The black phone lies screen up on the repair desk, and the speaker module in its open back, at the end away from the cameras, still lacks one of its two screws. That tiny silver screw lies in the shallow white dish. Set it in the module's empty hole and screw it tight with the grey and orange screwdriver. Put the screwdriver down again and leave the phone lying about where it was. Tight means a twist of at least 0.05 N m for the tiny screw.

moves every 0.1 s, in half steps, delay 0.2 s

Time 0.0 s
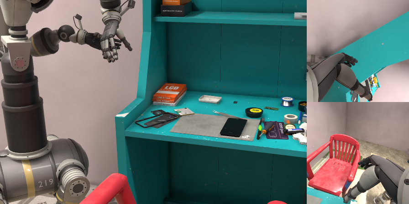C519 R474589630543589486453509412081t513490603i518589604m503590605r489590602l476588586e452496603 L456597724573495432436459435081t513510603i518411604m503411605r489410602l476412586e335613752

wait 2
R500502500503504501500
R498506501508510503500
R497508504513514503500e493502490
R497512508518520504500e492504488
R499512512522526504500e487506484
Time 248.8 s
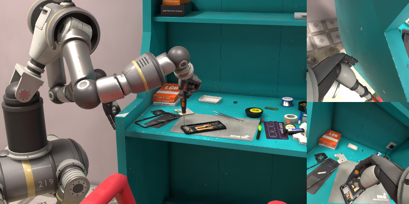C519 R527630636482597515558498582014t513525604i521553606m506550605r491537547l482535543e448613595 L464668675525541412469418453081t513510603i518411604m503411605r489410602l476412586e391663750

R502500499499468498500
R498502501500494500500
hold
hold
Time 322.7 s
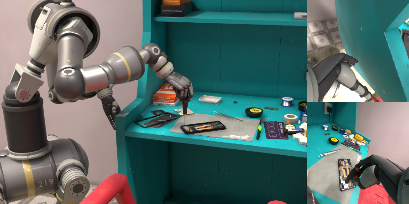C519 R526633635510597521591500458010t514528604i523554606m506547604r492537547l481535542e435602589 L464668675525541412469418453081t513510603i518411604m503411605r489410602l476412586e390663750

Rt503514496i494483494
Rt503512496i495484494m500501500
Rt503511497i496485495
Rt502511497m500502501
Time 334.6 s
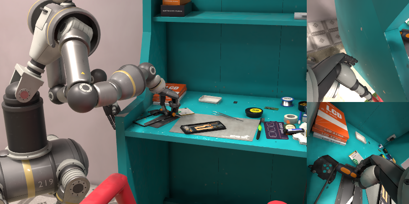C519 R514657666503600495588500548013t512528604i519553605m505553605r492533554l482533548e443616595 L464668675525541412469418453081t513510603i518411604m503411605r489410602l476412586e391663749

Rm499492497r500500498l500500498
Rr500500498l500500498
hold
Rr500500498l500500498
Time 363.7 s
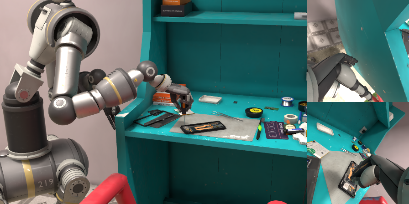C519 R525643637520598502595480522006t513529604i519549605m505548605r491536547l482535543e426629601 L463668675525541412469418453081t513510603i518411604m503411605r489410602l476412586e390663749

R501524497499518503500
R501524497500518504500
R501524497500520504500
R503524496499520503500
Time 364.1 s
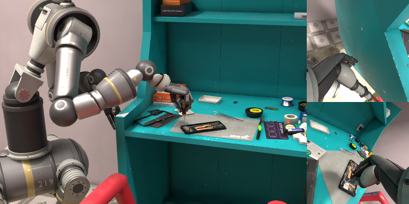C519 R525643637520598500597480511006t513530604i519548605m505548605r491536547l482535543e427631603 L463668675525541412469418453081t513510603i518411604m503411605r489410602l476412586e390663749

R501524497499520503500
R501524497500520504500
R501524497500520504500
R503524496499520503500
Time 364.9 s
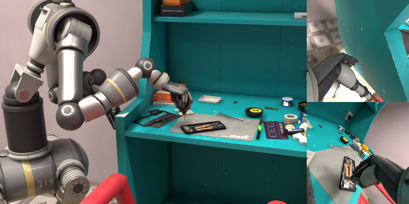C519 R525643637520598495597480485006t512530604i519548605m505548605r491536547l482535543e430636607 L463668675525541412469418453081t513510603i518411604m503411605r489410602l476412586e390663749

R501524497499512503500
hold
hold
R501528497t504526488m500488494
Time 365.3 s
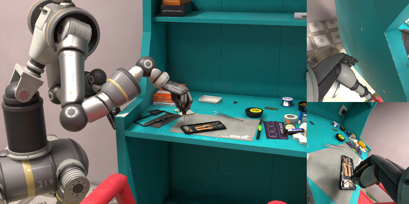C519 R525643637519598493595480476006t512530604i519548605m505548605r491536547l482535543e433638610 L463668675525541412469418453081t513510603i518411604m503411605r489410602l476412586e390663749

R501530497500502504500t504528487i498485494
R501530497500508504500t504528486
R501530497500514504500m499487493
R502530499500518504500
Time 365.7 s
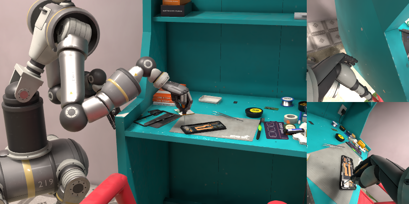C519 R525643637519598493594479473005t512530604i521547605m506548605r491536547l482535543e433639610 L463668675525541412469418453081t513510603i518411604m503411605r489410602l476412586e390663749

R502528499500518504500
R502528499500518504500
R504528498500518504500e509506509
R503528496500518504500
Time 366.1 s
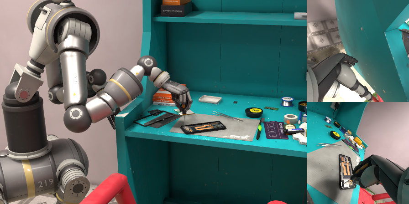C519 R525643638518598491591479463005t511531604i521547605m505548605r491536547l482535543e435640612 L463668675525541412469418453081t513510603i518411604m503411605r489410602l476412586e390663749

R501528497500518504500
R501530497500518504500
R502528499500516504500
R501528497500510504500
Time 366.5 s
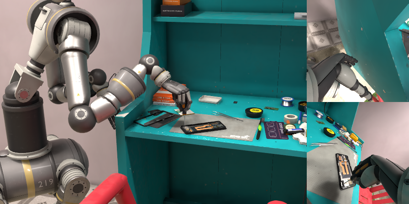C519 R526643638517598489585479452004t510531604i521547605m505548605r491536547l482535543e439641613 L463668675525541412469418453081t513510603i518411604m503411605r489410602l476412586e390663749

hold
R501528497500502504500
hold
Rt506525489i496488495m500488494
R501526497t505521491i497490496m500490495
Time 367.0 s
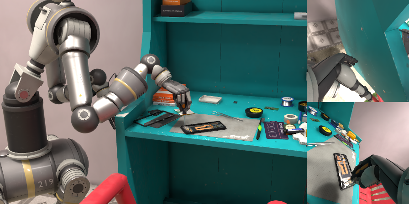C519 R526643638517598488582479447004t510531604i521546605m505548605r491536547l482535543e441642615 L463668675525541412469418453081t513510603i518411604m503411605r489410602l476412586e390663749

R501522497t505518493i497491496m500491496
R501516497t505516494i498492497m499492496
R501512497t504515495i498493497m500493496
R502508499t504514495
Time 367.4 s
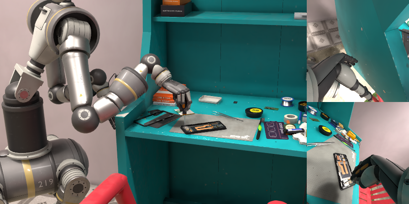C519 R526643638516598488582480447005t510530604i521547605m505549605r491536547l482535543e441642615 L463668675525541412469418453081t513510603i518411604m503411605r489410602l476412586e390663749

R502504499t504513496m500494497
R499500498i498494498
R499496498t503512496
R500488500m500494497
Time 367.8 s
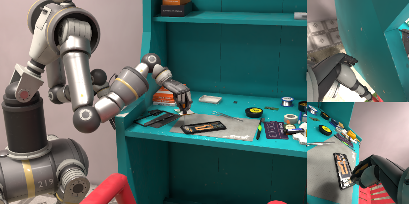C519 R526643637515598488583481447006t510530604i521547605m505549605r491536547l482535543e442642615 L464668675525541412469418453081t513510603i518411604m503411605r489410602l476412586e391663749

R502482499
R500482500t502511496
R500486500
R500492500
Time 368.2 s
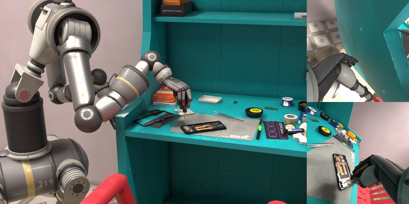C519 R526640637515598488583481447006t511530604i521548606m505549605r491536547l482535543e444641615 L464668675525541412469418453081t513510603i518411604m503411605r489410602l476412586e391663749

R500498500
hold
hold
hold
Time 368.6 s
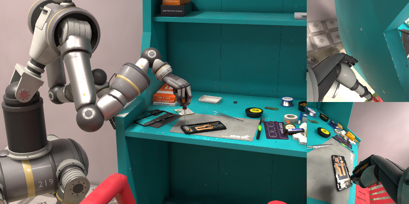C519 R526638637515598488583481447006t511530604i521548606m505549605r491536547l482535543e445641615 L464668675525541412469418453081t513510603i518411604m503411605r489410602l476412586e391663749

hold
hold
R500502500
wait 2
R516500492502500504500
R536498482505498504500
R561494469506496508500
R578492460507496510500e558470490
R590490456508496512500e565462491
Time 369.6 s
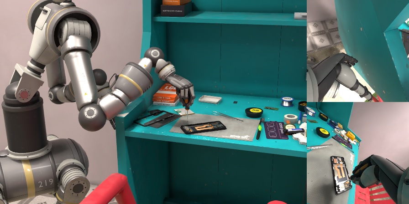C519 R531638635512599490584484447006t511530604i521548606m505549605r491536547l482535543e450639614 L464668675525541412469418453081t513510603i518411604m503411605r489410602l476412586e390663749

R593490454510494511500t501511496m500495497e567458495
R593490453509496509500
R593496453506496508500
R593504454505496506500
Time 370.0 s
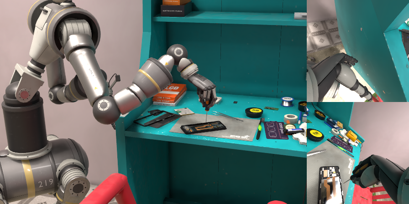C519 R548636626505600496586494449006t510530604i521548606m505549605r491536547l482535543e461632613 L464668675525541412469418453081t513510603i518411604m503411605r489410602l476412586e390663749

R592510455
R592514455
R591516458
R589516459
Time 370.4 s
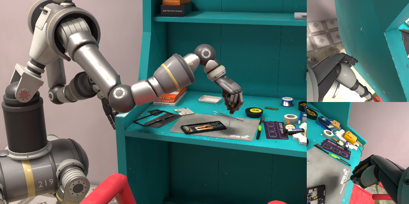C519 R567636616500600501587501451006t510530604i521548606m505550605r491536547l482535543e475623615 L464668675525541412469418453081t513510603i518411604m503411605r489410602l476412586e390663749

R582518462
R561520473
R537520485
R517522494
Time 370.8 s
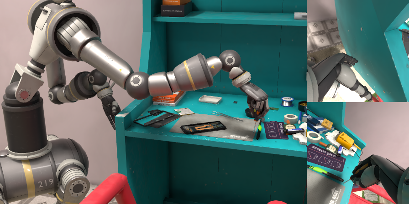C519 R586640607500600501587501451006t510530604i521548606m505550605r491536547l482535543e489614623 L464668675525541412469418453081t513510603i518411604m503411605r489410602l476412586e390663749

R506522499
R504520507
R507514514
R509510522
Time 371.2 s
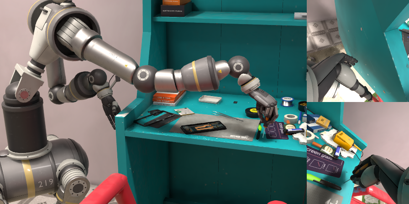C519 R591644604500600501587500451006t510530604i521548606m505550605r491536547l482535543e494612627 L464668675525541412469418453081t513510603i518411604m503411605r489410602l476412586e390663749

R512512528
R511516530
R509522531
R509528531
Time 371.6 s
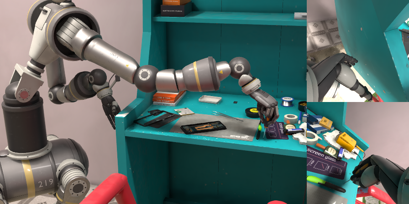C519 R593645608501600500587499451006t509530604i520548606m505550605r491536547l482535543e495612630 L464668675525541412469418453081t513510603i518411604m503411605r489410602l476412586e390663749

R508536529
R507544528t505512497m500494498
R507552526
R507562526
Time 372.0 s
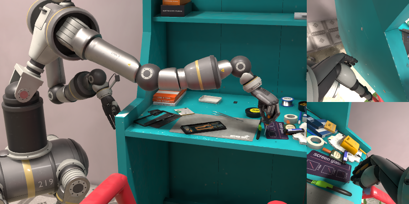C519 R595645614502600500587498451006t509529604i520546605m505549605r491536547l482535543e497612634 L463668675525541412469418453081t513510603i518411604m503411605r489410602l476412586e390663749

R506572529
R500582522503500505500
R497588515t504514496m499493497
R492592506t501508497i500498499
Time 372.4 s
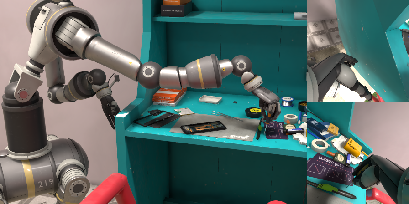C519 R597646618503600499587497451005t509529604i519542604m506550606r491536547l482535543e498612636 L463668675525541412469417453081t513510603i518411604m503411605r489410602l476412586e390663749

R506512495501500502500 L507504496
Rm500495498
hold
hold
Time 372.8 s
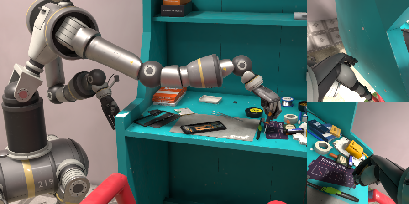C519 R599646619503600496588496452000t513537603i520543604m505546604r491536547l482535543e499612637 L463669675524541412470417453081t513510603i518411604m503411605r489410602l476412586e390664749

hold
R500504500503500496500t500502499i499498500m500501500
R497502499502500495500t500503499m500499500
R495502498503500492500t500504498i499497499
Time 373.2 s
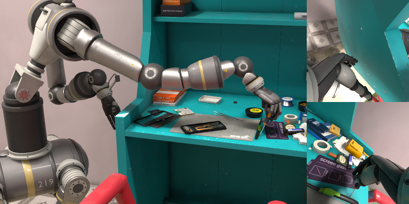C519 R599647619504600498587496452000t513537603i520544604m505544603r491536547l482535543e498613637 L464668675525541412469418453081t513510603i518411604m503411605r489410602l476412586e390663749

R493502499503500489500t500503499i499497499m500499500
R490500498503502487500
R490500498502502486500t500505498i499497499m500499499
R490502498503500485500t500506498i499496499
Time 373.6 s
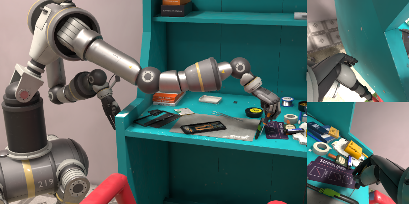C519 R598646618511599499587490451000t513536603i520544605m505544604r491536547l482535543e494617633 L464668675525541412469418453081t513510603i518411604m503411605r489410602l476412586e390663749

R490502498503500485500t500505498i499497499
R489502497502500486500t500506498i499496498
R489502497503500487500
R490502498504500487500m500498499 L500502500
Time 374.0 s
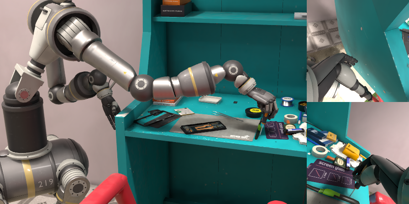C519 R597645618520598501585483451000t513537603i519544605m505544603r491536547l482535543e490621630 L464668675525541412469418453081t513510603i518411604m503411605r489410602l476412586e390663749

R492502497503500487500i499496499
R495504498502500490500
R497504499
R498504501501500497500i499495498
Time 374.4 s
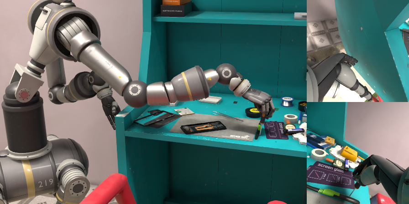C519 R595644618531595503583474451000t514537603i519544605m505543603r491536547l482535543e484625626 L464668675525541412469418453081t513510603i518411604m503411605r489410602l476412586e390663749

hold
hold
hold
R500506500
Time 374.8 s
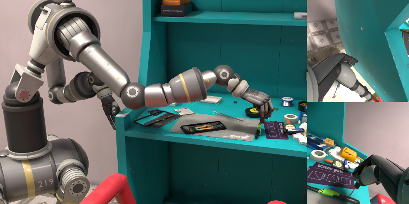C519 R594644618533594503583473450000t513536603i520544605m505543604r491536547l482535543e483626625 L463668675525541412469418453081t513510603i518411604m503411605r489410602l476412586e390663749

R500508500
Rt499506498
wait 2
Rt500503499i500498500m500499500
Rt501500500i500500501m500499500
Rt500499500i500501500m500501500
hold
Rt499499500i499500499m500502500
Rt499498500i500501499m500502500
Rt499494500i500505499m500506500
Rt499487501i500512500m500510501r500500503l500499503
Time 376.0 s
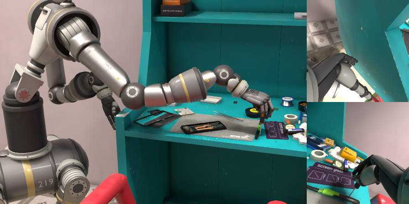C519 R594644618533594503583473451000t514535603i520546605m505545604r491536547l482535543e483626626 L463668675525541412469418453081t513510603i518411604m503411605r489410602l476412586e390663749

Rt499487501i500514500m500510501r500499505
Rt500492501i500512500r500496507l500498505
Ri500508500m500504501r500498508
Rr500500507l500500502
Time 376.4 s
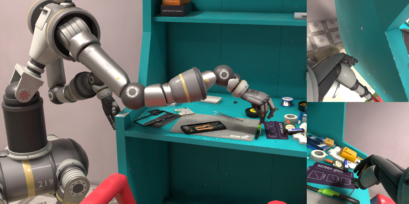C519 R594644618533594503583473451020t513523604i520557604m505554604r491535550l482534546e483626625 L463668675525541412469418453081t513510603i518411604m503411605r489410602l476412586e390663749

Ri500501501r500500506l501500501
Ri500499501r500501505l501500501
Ri500497501
Ri500496500r500501503l500500501
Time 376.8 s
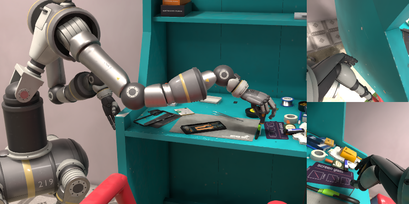C519 R594644618533594503583473451025t513522604i520563605m505557605r491533557l482533548e483626625 L463668675525541412469418453081t513510603i518411604m503411605r489410602l476412586e390663749

Ri500496500l500500501
R500506500501500502500i500496500r500501501
R499506498500498504500
R498508496499498507500i500497500r500501500
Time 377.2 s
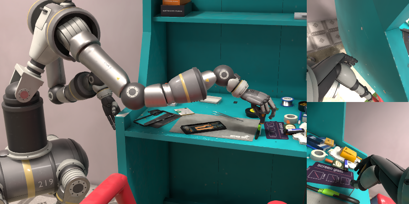C519 R594644618532595503583473451023t513522604i520559605m505557605r491534559l482533550e483626625 L463668675525541412469418453081t513510603i518411604m503411605r489410602l476412586e390663749

R497506495500498509500
R496506493500500513500r501499499
R495506489498502514500r500499498
R492506488497502515500r500499497
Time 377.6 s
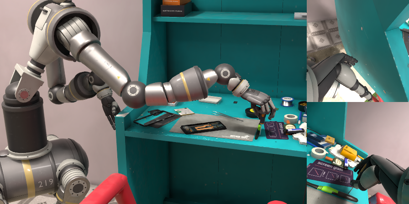C519 R593645617527596503585478452022t513522604i520557605m505557605r491534559l482533550e484625625 L463668675525541412469418453081t513510603i518411604m503411605r489410602l476412586e390663749

R492506488497502515500
R494506492498502514500
R495504494498502510500
hold
